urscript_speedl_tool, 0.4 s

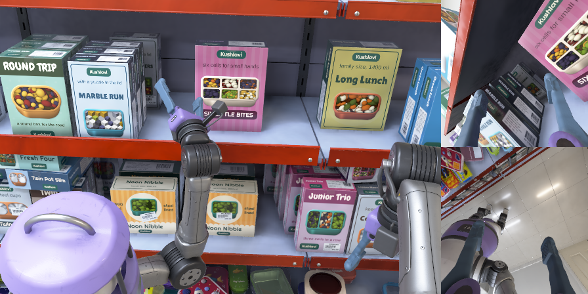R 276 505 501, 0 100 0, 69 0 -72, 100. L -85 380 959, -27 -33 90, 73 54 42, 100. Camera 1944, 1 47 88, 100 -3 0

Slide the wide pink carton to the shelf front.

speedl(in_tool([0.000, 0.000, 0.000, 0.00, 0.00, 0.00]), a=5) # right
rq_move(0) # right
speedl(in_tool([0.056, 0.126, 0.064, -1.15, -0.30, -1.18]), a=5) # left
rq_move(0) # left
